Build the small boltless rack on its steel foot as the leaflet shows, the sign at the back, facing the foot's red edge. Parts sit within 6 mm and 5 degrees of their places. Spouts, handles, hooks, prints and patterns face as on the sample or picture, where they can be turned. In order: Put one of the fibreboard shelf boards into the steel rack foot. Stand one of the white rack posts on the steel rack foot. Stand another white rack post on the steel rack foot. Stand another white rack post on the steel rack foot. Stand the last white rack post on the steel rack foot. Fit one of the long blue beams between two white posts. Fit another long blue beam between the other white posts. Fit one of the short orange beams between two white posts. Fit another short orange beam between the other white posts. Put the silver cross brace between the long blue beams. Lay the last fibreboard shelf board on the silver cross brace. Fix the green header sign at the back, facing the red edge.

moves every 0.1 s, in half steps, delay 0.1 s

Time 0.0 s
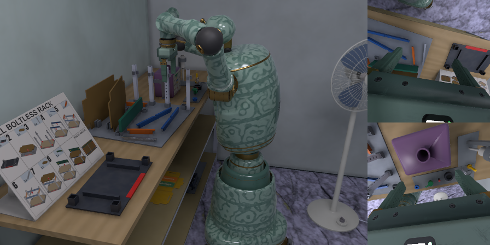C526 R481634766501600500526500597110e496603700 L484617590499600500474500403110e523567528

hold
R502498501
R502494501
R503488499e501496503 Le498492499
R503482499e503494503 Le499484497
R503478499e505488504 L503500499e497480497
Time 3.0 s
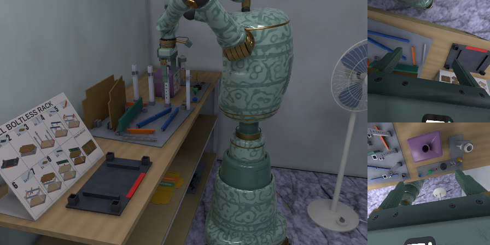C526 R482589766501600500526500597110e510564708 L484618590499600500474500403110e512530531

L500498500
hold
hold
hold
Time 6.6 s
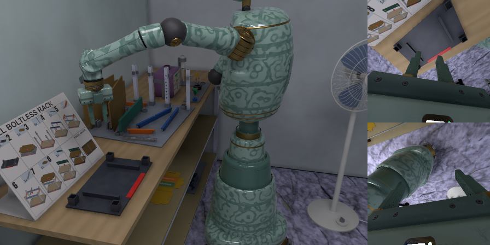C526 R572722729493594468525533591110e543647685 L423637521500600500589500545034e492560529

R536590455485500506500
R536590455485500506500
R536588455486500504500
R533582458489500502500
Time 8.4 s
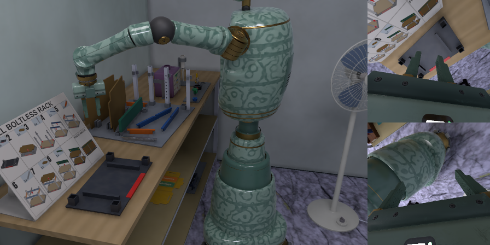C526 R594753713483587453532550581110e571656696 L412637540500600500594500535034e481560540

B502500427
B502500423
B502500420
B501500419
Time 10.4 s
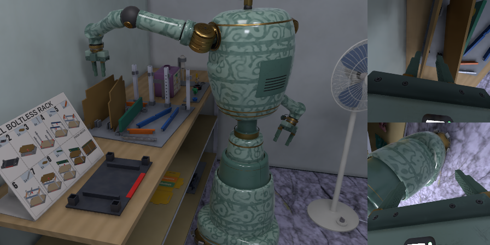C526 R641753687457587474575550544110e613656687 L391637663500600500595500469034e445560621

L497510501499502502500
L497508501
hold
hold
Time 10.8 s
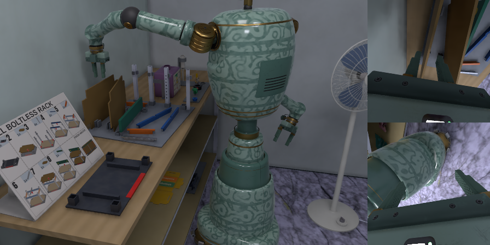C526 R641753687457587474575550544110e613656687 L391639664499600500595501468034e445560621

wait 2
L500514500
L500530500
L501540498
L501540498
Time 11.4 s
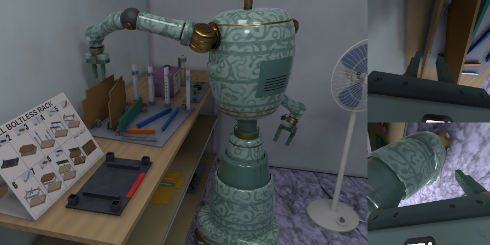C526 R641753687457587474575550544110e613656687 L391642664499600500595501468034e445562622

L500532500
L500522500
L500510500
hold
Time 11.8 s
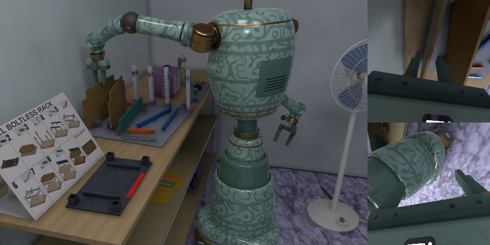C526 R641753687457587474575550544110e613656687 L391649664499600500595501468034e444566623

hold
hold
hold
L501500498501500498466
hold
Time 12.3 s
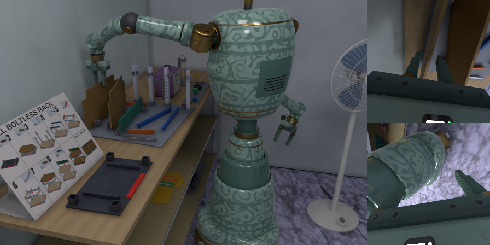C526 R641753687457587474575550544110e613656687 L391649664499600500595501468031e444566623

hold
hold
L500494500
L500486500
L500470500
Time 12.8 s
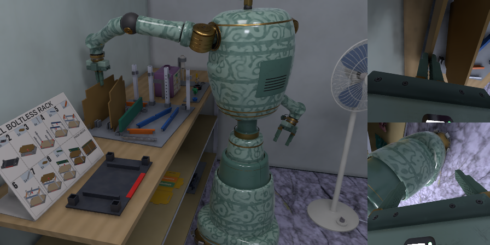C526 R641753687458587474575550544110e613656687 L391649663500600500595500468005e444566623

L502452501499500502500
L502434501
L502422501
L504410501502498501500
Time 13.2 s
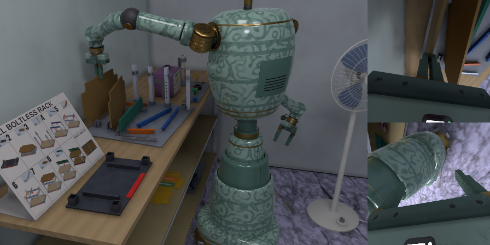C526 R641753687458587474575550544110e613656687 L391641663499600499595501468005e445561622

L508402501502494501500
L513398500502488501500
L517400499499478502500
L524406498499472502500
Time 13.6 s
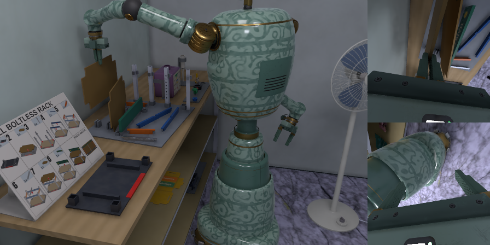C526 R641753687457587474575550544110e613656687 L392619663499600500597501475005e448551619

L532412498501472503500
L533426496501478503500
L528446497502488501500
L517468499
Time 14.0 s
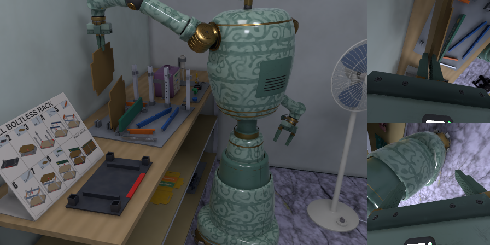C526 R641753687457587474575550544110e613656687 L398603663497600499600502493005e453541616

L508486501500498500500
hold
hold
hold
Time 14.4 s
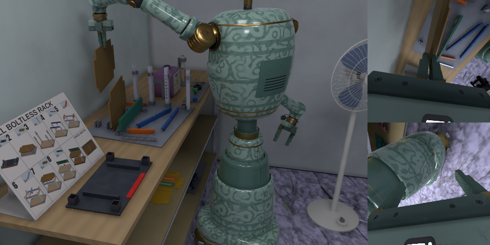C526 R641753687458587474575550544110e613656687 L400601663498600500600502494005e454538614

hold
L501496498
L503494499
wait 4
B499500506
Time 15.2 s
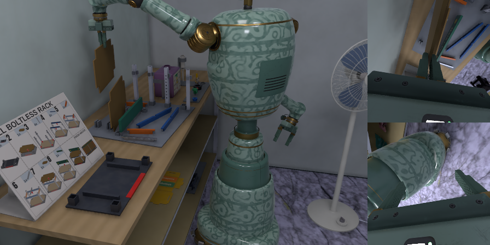C526 R641753687458587474575550544110e613656687 L400600663498600500600502494005e454538614

B498499516
B496498528
B495497540
B493496550
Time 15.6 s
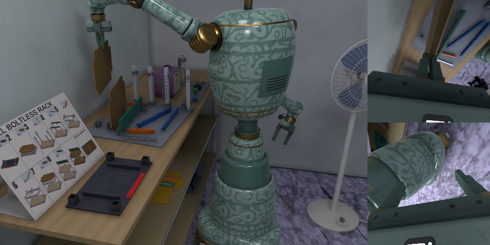C526 R639753689459587472572550548110e611656688 L399601652498600500600502500005e456538608

B492496559
L503496499 B491495566
B491494573
B490494577
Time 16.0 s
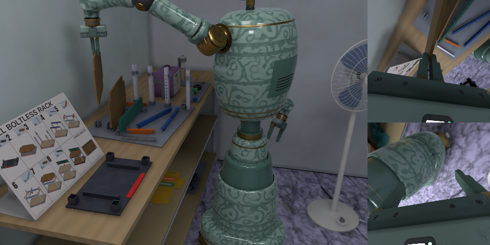C526 R631753697465587465563550560110e604656691 L402601617498600499598502518005e464538586

B490494580
B490494580
B490494580
B490494577
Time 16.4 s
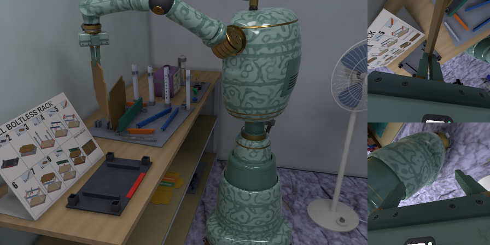C526 R619753705473587458549550572110e593656693 L412601580498600499593502537005e482538559

B491495572
B492495565
B492496557
B493497548
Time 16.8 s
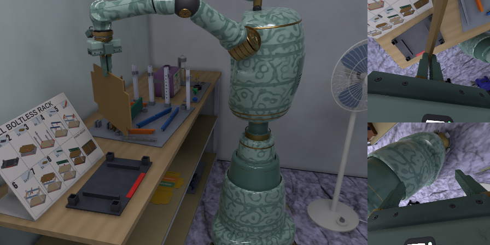C526 R605753710483587453531550581110e583656693 L432601540498600498581502558005e503538538

B495497538
B497498527
B498499515
hold
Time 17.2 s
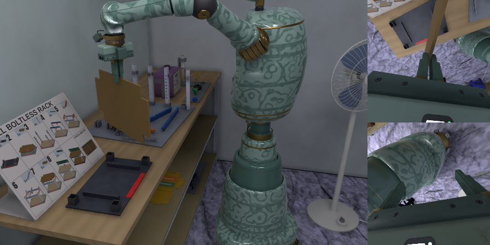C526 R599753711488587452523550584110e578656692 L444600524498600498575502566005e516538528

hold
hold
hold
hold
L497502478496502505500
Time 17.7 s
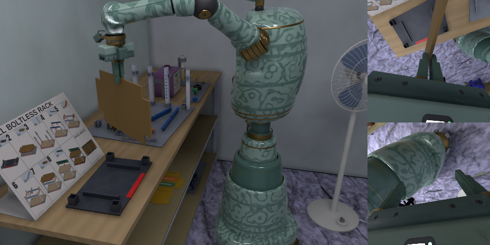C526 R598753711488587452522550584110e578656692 L445601524499600498575502566005e517538528

L490510454492504510500
L484526434489506515500
L482542422487510519500
L483552420487512521500
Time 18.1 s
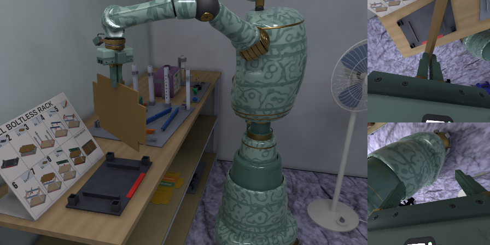C526 R598753711488587452522550584110e578656692 L443603518493600495576509564005e519540525

L485556419487512521500
L486556423487514521500
L487558426487516521500
L488560430486516523500
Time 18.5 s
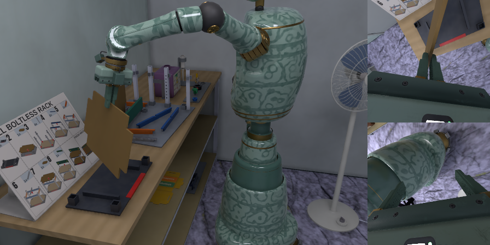C526 R598753711488587452522550584110e578656692 L438616499475596485579529554005e522548516

L492562436488518523500
L495564446487520525500
L497568453487522525500
L498570461487522527500
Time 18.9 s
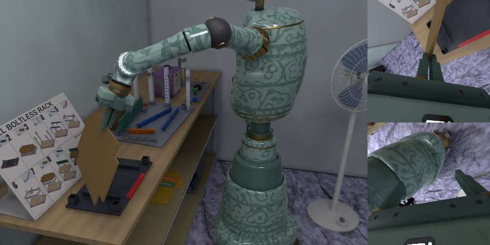C526 R598753711488587452522550584110e578656692 L436630485457588481579547540005e528558507

L501570471489524528500
L504566487490524528500
L509564499492524529500
L511560512492526529500
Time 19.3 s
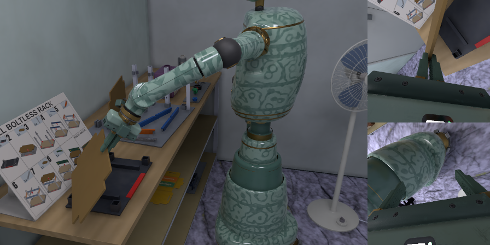C526 R598753711488587452522550584110e578656692 L436646479437576484573565522005e535573500

L513560523494526530500
L517556537497526528500
L521550545497526528500
L525542551498524531500e529558495
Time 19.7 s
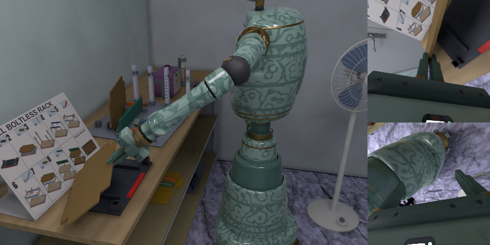C526 R598753711488587452522550584110e578656692 L439659484421561495560580506005e541585497

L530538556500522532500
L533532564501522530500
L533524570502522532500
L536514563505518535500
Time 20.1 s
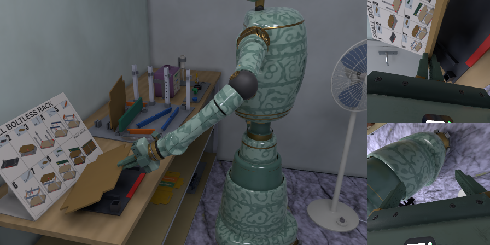C526 R598753711488587452522550584110e578656692 L444668496410542510542591496005e548596496

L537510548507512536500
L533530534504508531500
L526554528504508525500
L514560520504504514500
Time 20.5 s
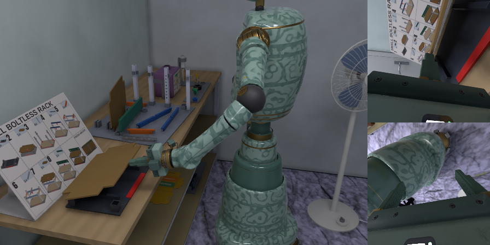C526 R598753711488587452522550584110e578656692 L452672507404519521518598495000e555610499

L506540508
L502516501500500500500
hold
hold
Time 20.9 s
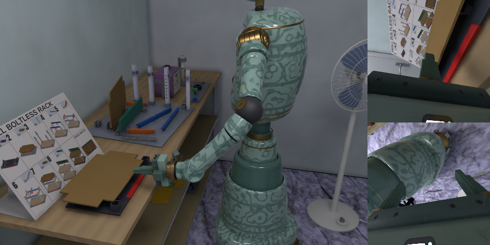C526 R598753711488587452522550584110e578656692 L453681510404512523512599497000e555621504

L500500500500500500540
L500498500500500500540
L500498500500500500540
L500498500500500500524
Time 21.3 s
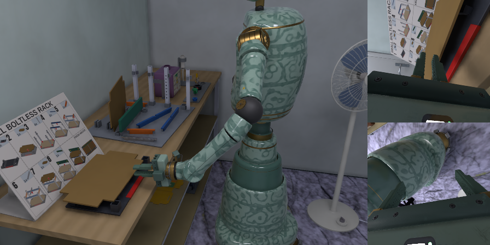C526 R598753711488587452522550584110e578656692 L453681510404513524512599497031e555621504

hold
hold
L499502496
L497508491499502502500
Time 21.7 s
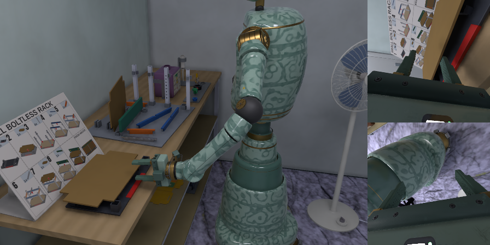C526 R598753711488587452522550584110e578656692 L453681510404513524512599497055e555621504

L489514488501504503500
L480516489501504503500
L475512494499504502500
L474508502500502500500
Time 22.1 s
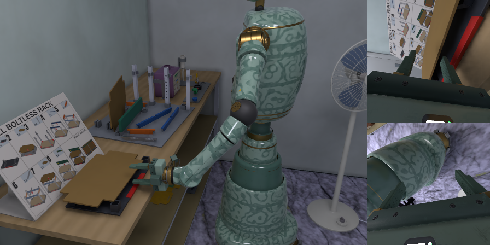C526 R598753711488587452522550584110e578656692 L450684508404511526510599497055e551624508

L475504506
L479502506
L484500503
L493500502
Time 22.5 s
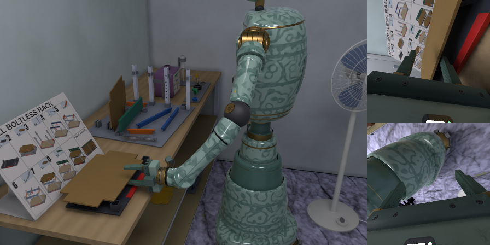C526 R598753711488587452522550584110e578656692 L445685508404511527510599497055e546627511

hold
hold
L500498500500500500460
L500498500500500500460
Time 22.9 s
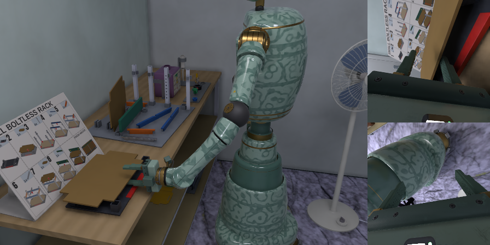C526 R598753711488587452522550584110e578656692 L445685509404511527510599497055e545627512

L500500500500500500460
L500498500500500500478
hold
hold
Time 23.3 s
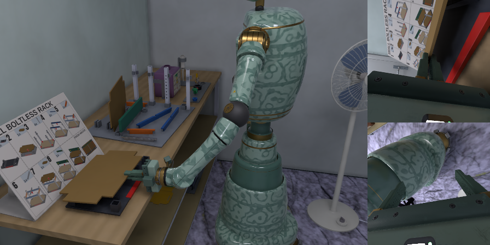C526 R598753711488587452522550584110e578656692 L445685509404511527511599497005e545627512

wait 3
L500494500
L500486500
L504480501
L508478503
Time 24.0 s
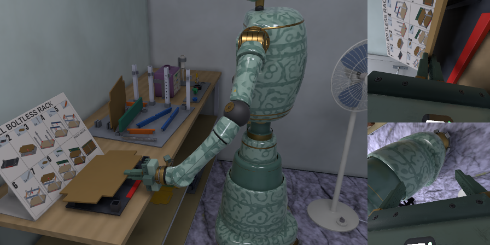C526 R598753711488587452522550584110e578656692 L445684509404512527512599496005e546626510

L516482503501500504500
L522488503501498504500
L528494503
L528496505499498502500
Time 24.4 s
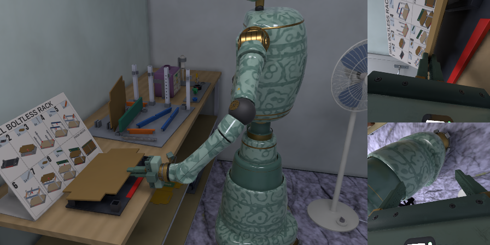C526 R598753711488587452522550584110e578656692 L448682509404513525512599496005e550623507

L526496505
L521496505
L514496503
hold
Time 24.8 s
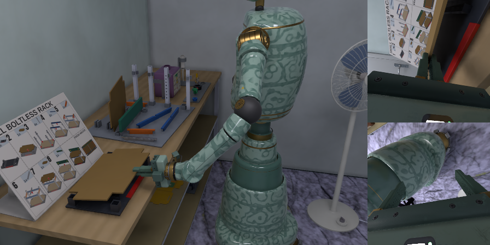C526 R598753711488587452522550584110e578656692 L453682510404514524513599496005e554621505

hold
L501498503502498507500
L503502503503498509500
L504508501
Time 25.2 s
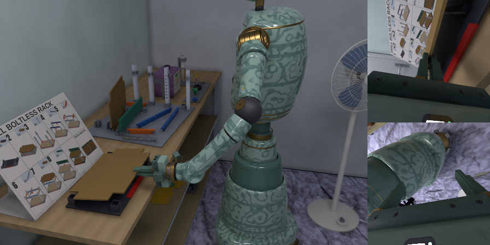C526 R598753711488587452522550584110e578656692 L454682510404512524511599496005e554621505

L500512500
L500514500
L499514502
L497510501
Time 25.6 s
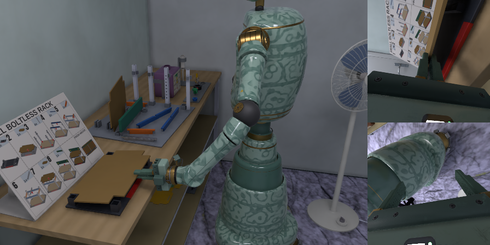C526 R598753711488587452522550584110e578656692 L454686510404511524510599497005e554625507

L492504504
L492502504
L493500502
L497498501499500502500
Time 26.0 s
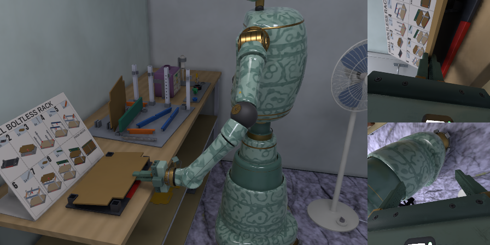C526 R598753711488587452522550584110e578656692 L452687510403511524510599497005e552627509

hold
hold
hold
L497498501500500500540
L497498501500500500540
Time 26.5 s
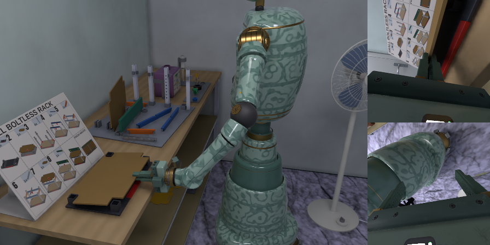C526 R598753711488587452522550584110e578656692 L452688510404511524510599497005e552627509

L500498500500500500534
L502498501
hold
hold
